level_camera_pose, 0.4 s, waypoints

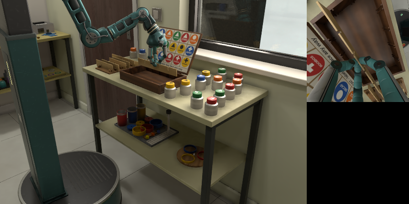R 12 417 1373, 0 100 0, -96 0 29, 0, tips 0 -6 151, 10 6 153, -6 3 151. Base. Camera 498, -1 42 91, 100 1 0
R503604593500600500404500529000t500500500i500500500m500500500 B500500500

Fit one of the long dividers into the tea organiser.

R503616593496600496405498530023t500519488i470482476m526485478
